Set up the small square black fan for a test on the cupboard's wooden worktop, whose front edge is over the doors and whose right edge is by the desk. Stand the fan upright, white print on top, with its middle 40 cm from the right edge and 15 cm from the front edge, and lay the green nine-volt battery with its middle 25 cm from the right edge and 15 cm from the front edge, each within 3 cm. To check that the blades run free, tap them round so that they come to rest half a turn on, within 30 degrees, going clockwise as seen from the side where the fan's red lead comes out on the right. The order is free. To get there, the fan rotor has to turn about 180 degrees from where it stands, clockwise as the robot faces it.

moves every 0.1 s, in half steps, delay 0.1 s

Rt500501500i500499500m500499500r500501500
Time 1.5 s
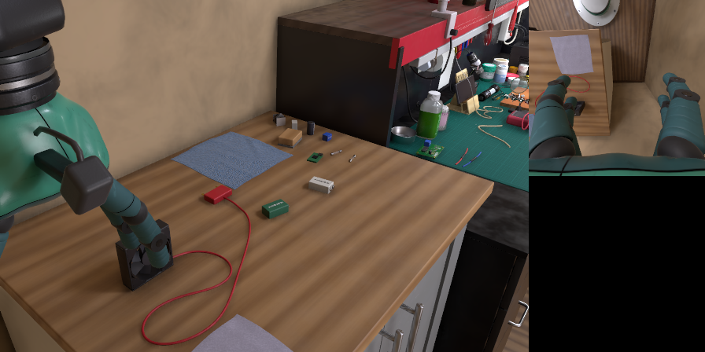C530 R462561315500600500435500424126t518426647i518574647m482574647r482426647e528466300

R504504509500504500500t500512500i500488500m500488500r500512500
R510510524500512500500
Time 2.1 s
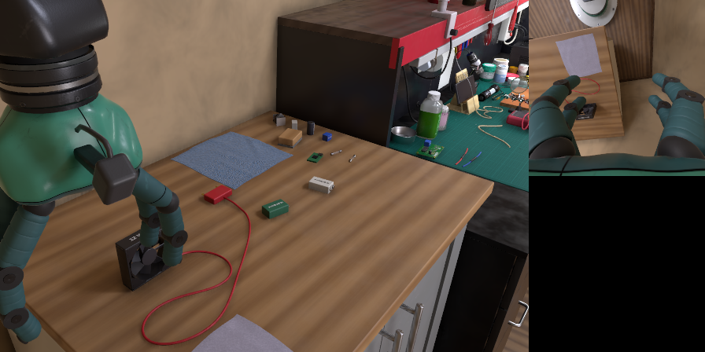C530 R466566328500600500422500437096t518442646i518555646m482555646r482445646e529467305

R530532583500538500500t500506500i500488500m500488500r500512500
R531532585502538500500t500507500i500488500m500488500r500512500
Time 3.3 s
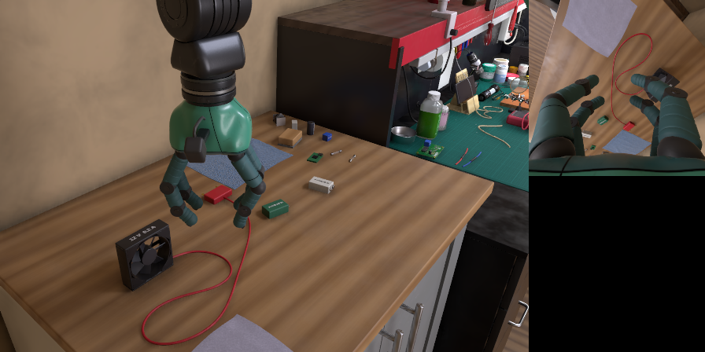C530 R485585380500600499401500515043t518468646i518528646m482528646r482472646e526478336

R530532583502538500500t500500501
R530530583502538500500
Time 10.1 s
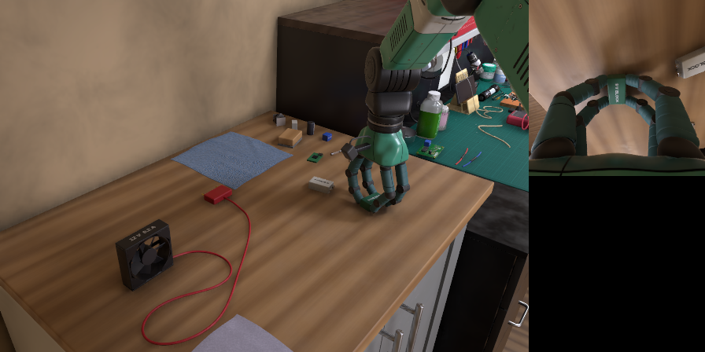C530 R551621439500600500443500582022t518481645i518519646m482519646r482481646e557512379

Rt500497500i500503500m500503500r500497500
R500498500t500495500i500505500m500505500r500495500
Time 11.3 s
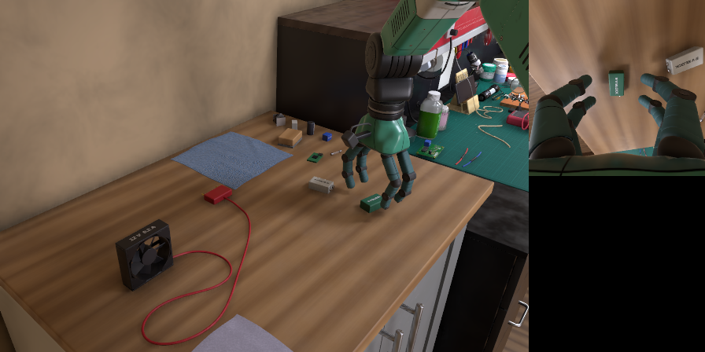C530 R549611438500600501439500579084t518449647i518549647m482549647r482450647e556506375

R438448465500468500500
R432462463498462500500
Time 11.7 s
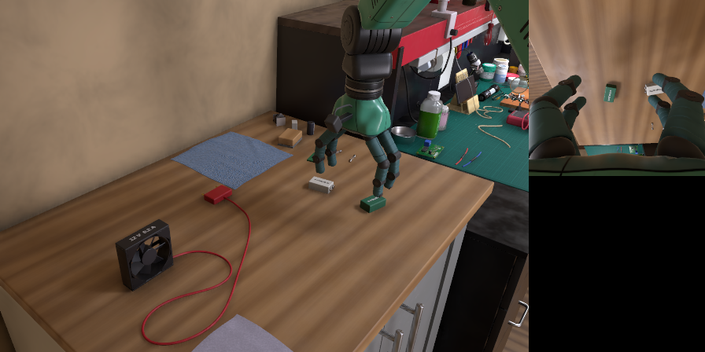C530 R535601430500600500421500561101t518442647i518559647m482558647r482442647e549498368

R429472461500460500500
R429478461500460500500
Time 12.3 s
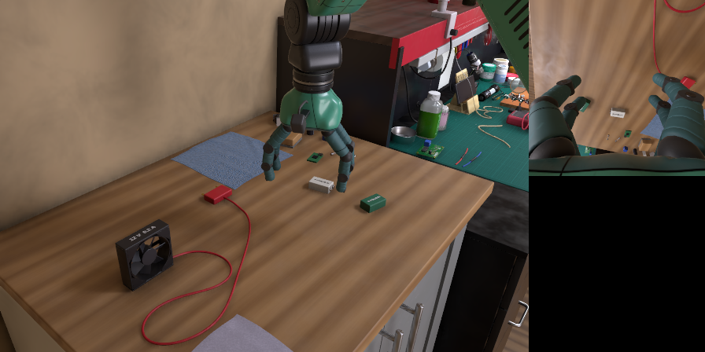C530 R513596418500600501403500523102t518441647i518559647m482559647r482442647e538492360

R429502461500460500500
R430502463500460500500
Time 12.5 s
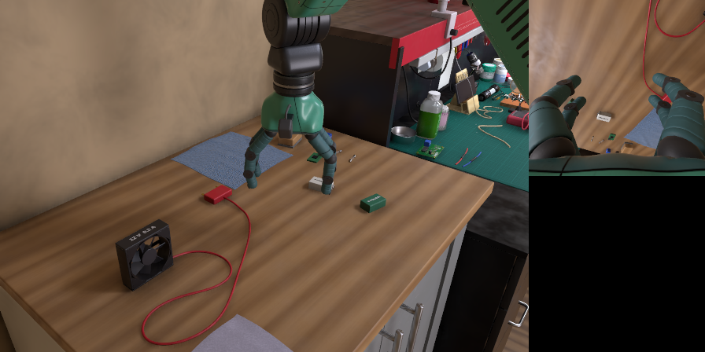C530 R506596414500600501400500508102t518441647i518559647m482559647r482442647e534491357

R432502463500462500500
R431502461498462500500
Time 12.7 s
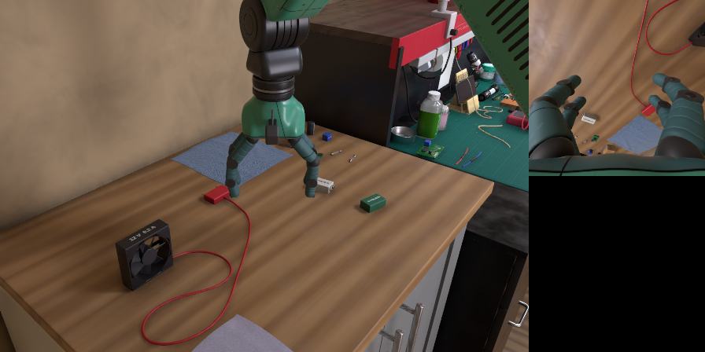C530 R499596410501600501400501494102t518441647i518559647m482559647r482442647e530491355

R429504461498460500500
R429504461500460500500
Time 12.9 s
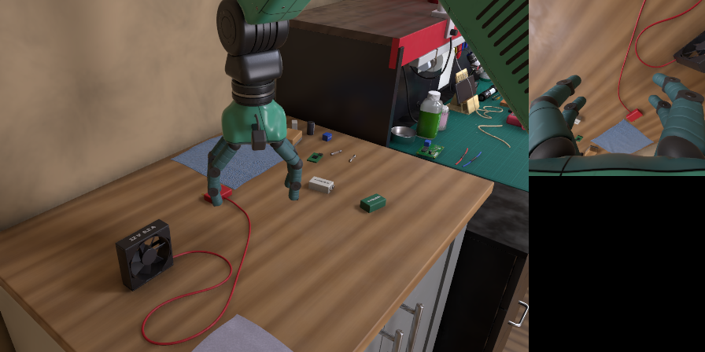C530 R491596406500600500402501480102t518441647i518559647m482559647r482442647e526492353

R429504461500460500500
R432502463500462500500
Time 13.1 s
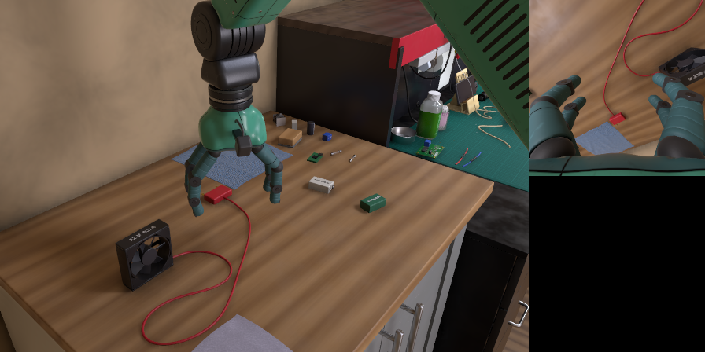C530 R484597402501600501406501466102t518441647i518559647m482559647r482442647e521493351

R432502463500462500500
R432502463500460500500
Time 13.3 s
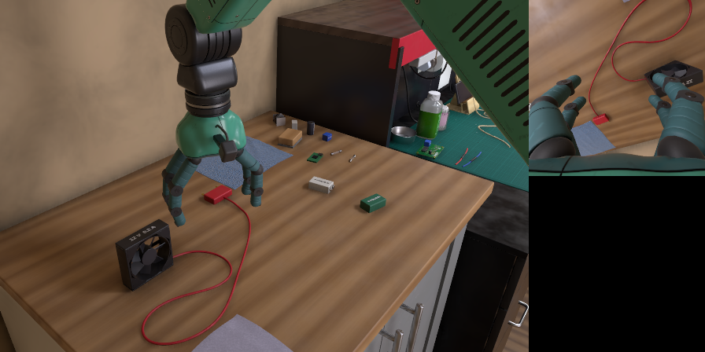C530 R477597398501600501412501453102t518441647i518559647m482559647r482442647e517494349

R431502461498460500500
R432502465498462500500
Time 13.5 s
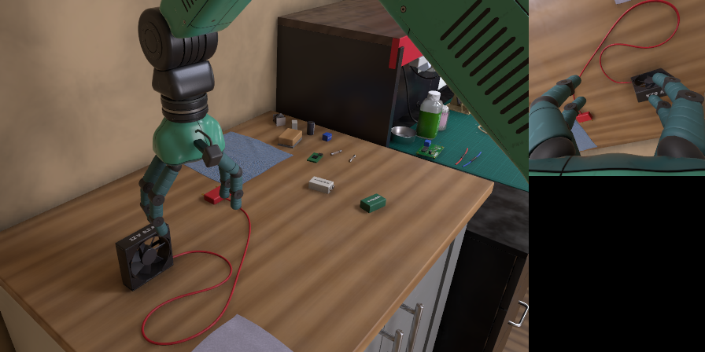C530 R470597394501600501419501441102t518441647i518559647m482559647r482442647e514495347

R439504467500466500500
R453502474500474500500
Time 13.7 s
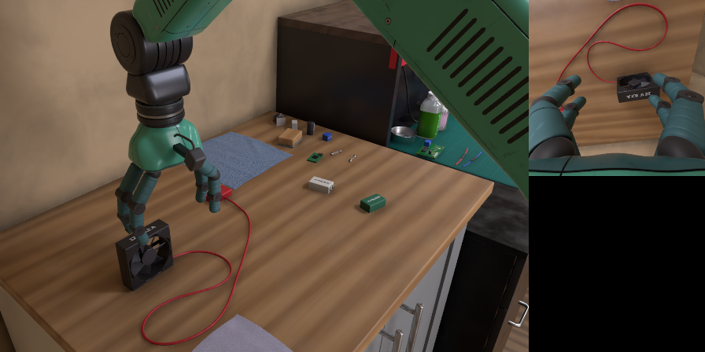C530 R463598391501600500427501431102t518441647i518559647m482559647r482442647e510497345

R467502481500482502500
R481500490500488502500
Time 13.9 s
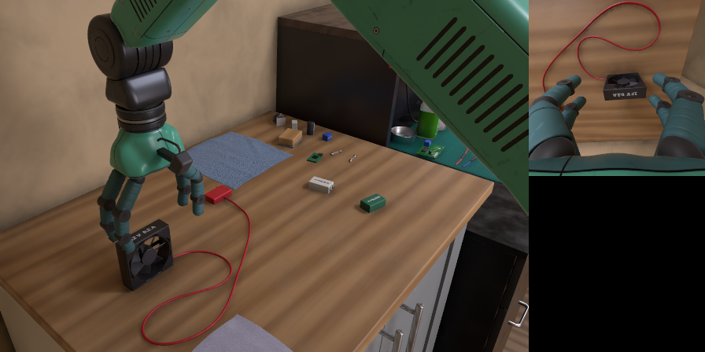C530 R459598389501600501433501426102t518441647i518559647m482559647r482442647e508498344

R488500495
R495500497500498500500
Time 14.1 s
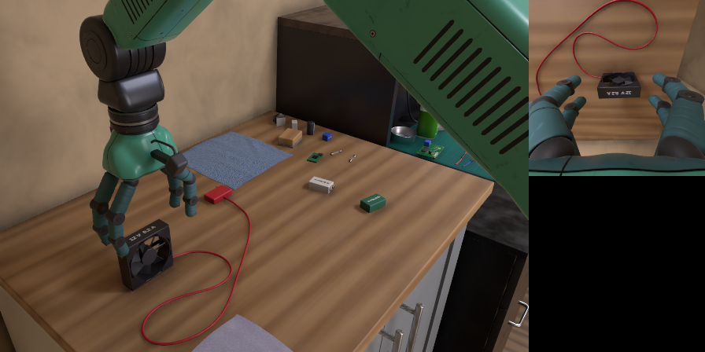C530 R458598388500600501435501424102t518441647i518559647m482559647r482442647e507498344

hold
R500500500
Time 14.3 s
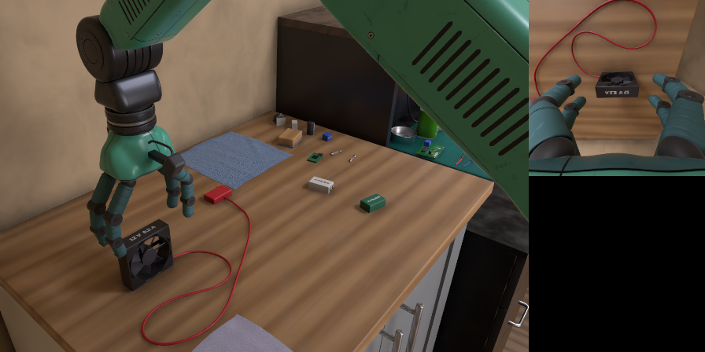C530 R458598388500600501435501424102t518441647i518559647m482559647r482442647e507498344

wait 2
R500514500498498500500t500501500i500499500r500501500
R500530502t500505501i500493501m500494501r500507501
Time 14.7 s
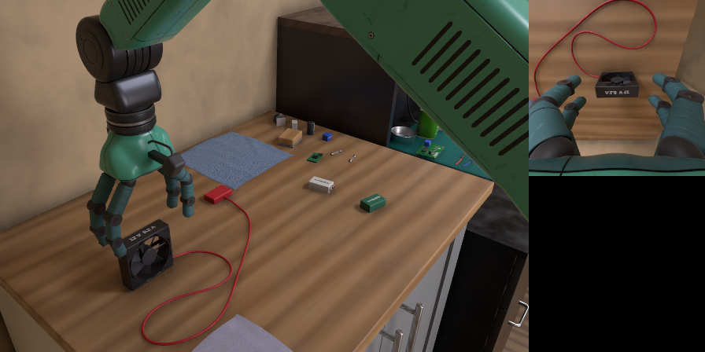C530 R458598388500600501435501424102t518441647i518559647m482559647r482442647e507499344

R500540502t500503500i500496500m500497500r500503500
R500540500t500503500i500495500m500495500r500505500
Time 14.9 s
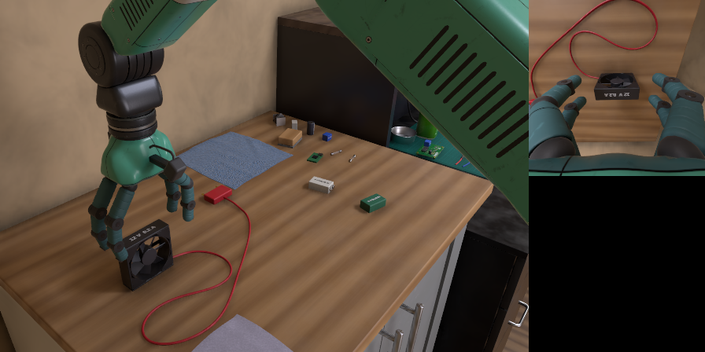C530 R458602388500600500435500424095t518444647i518556647m482556647r482445647e506501345

R500534498i500499499m500499499r500500499
R500528500t500502500i500495500m500496500r500506500
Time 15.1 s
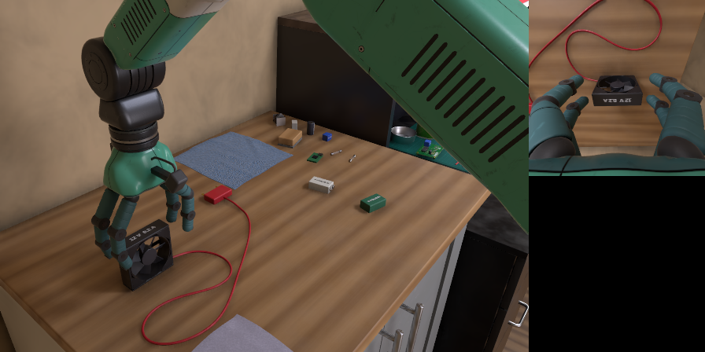C530 R458606388500600500435500424092t518446647i518553647m482554647r482447647e505503346

R500516500t500501500i500501500m500500499r500499500
Rm500501500
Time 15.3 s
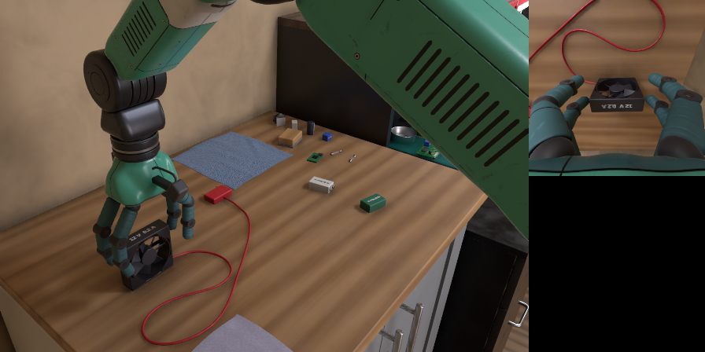C530 R458608388500600500435500424089t518446647i518552647m482553647r482449647e504504346

R500500500t500499500
Rt500505500i500494500m500493500r500506500
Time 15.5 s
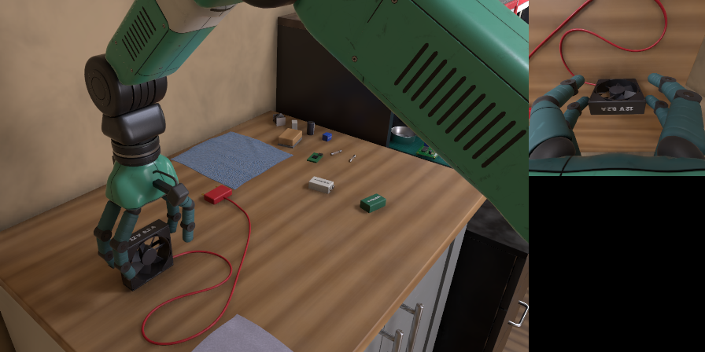C530 R458609388500600500435500424091t518447647i518553647m482554647r482447647e504504346

Rt500502500i500498500m500497500r500502500
Rt500506500i500492500m500492500r500508500
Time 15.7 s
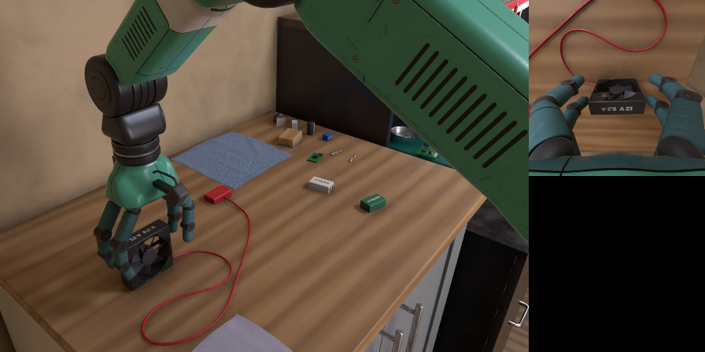C530 R458609388500600500435500424086t518449647i518551647m482550647r482449647e504504346

Rt500509500i500496500r500505500
Ri500495500m500495500r500505500
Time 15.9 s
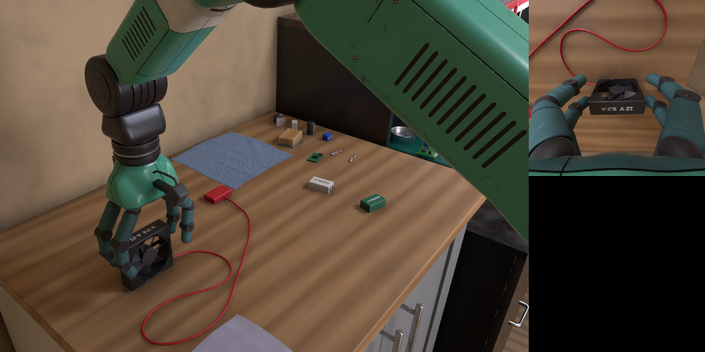C530 R458609388500600500435500424080t518451647i518548647m482548647r482452647e504504346

Rt500500499i500495500m500499500r500500499
Rt500499500m500501500r500499500
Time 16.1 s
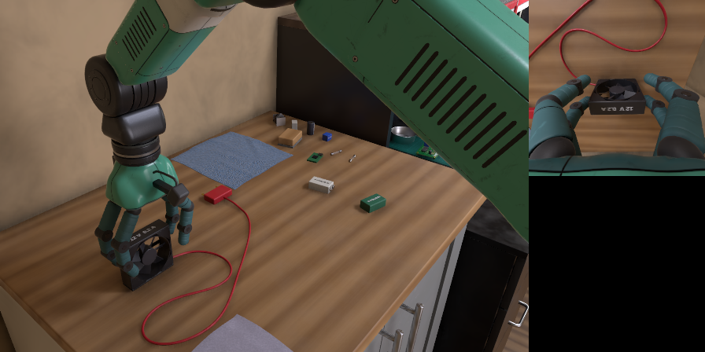C530 R458609388500600500435500424072t518457647i518546647m482547647r482453647e504504346

Rt500499500m500501500r500500501
Rt500501500i500496500m500495500r500506500
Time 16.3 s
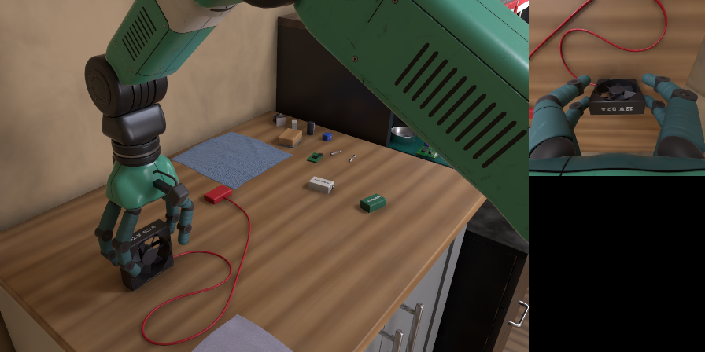C530 R458609388500600500435500424071t518455647i518543647m482547647r482452647e504504346

Rt500507500i500489499m500487500r500514500
Rt500512499i500483498m500480498r500520498
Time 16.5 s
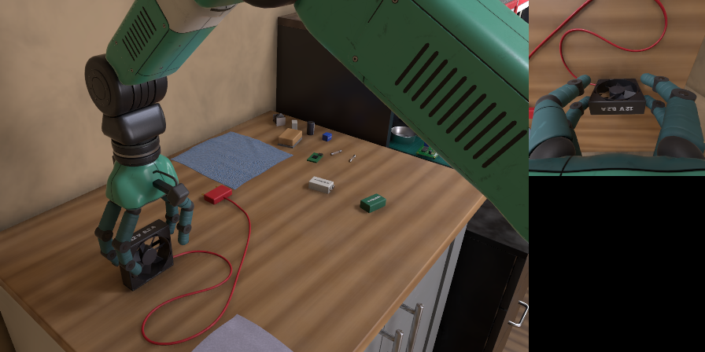C530 R458609388500600500435500424065t518457647i518539647m482546647r482454647e504504346

Rm500480498r500520498
R500498500t500496500i500509501m500496500r500504500
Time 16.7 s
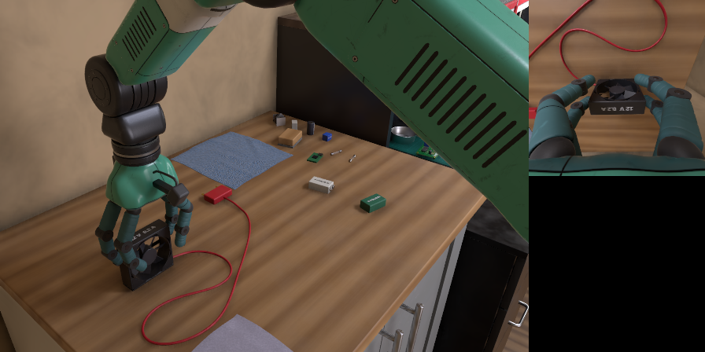C530 R458609388500600500435500424046t518466646i518528645m482545647r482454647e504504346

R500490500m500495500r500505500
R500480500r500506500
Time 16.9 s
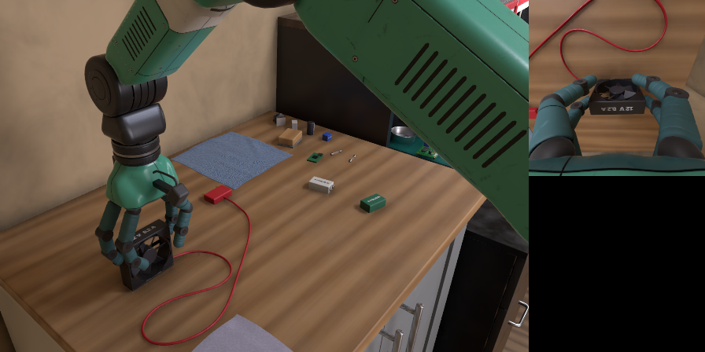C530 R458608388500600500435500424060t518460646i518537647m482546647r482454647e505503346

R500470500m500493500r500507500
R500464500r500508499
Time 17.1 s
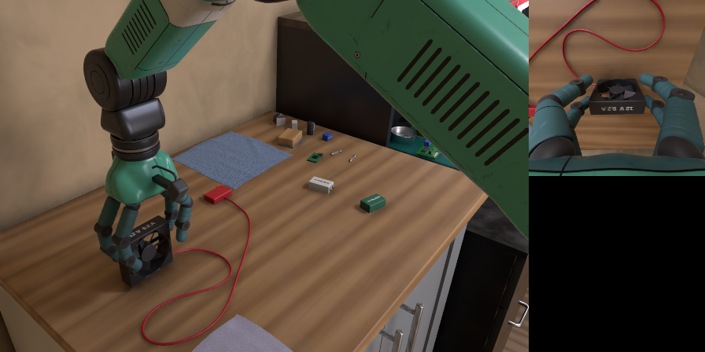C530 R458605388500600500435500424067t518458646i518541647m482546647r482454647e505502346

R500470500m500492499r500509499
R500478500m500491499
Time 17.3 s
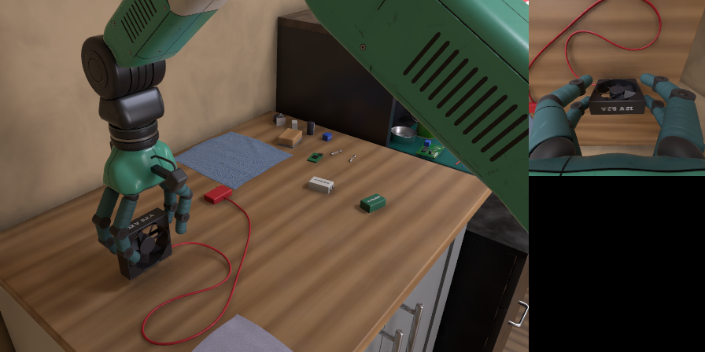C530 R458602388500600500435500424067t518458646i518541647m482546647r482454646e506500345

R500486500m500490499r500510499
R500492500m500489499
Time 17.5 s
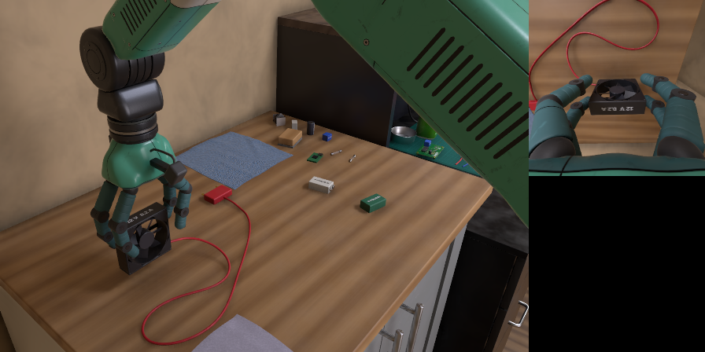C530 R458600388500600500435500424067t518458646i518541647m482546646r482454646e507500345

Rr500511499
Rm500488500r500512500
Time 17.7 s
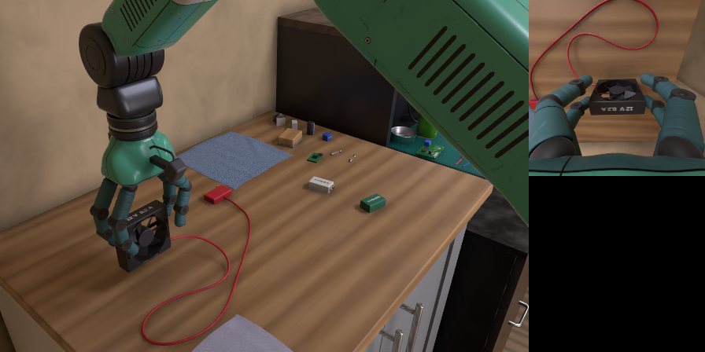C530 R458600388500600500435500424067t518458646i518541647m482546647r482454647e507499345

Rm500487500r500513500
hold
Rm500486499r500514499
Rm500485499r500515499
R510500498r500516499
R528498495m500484499
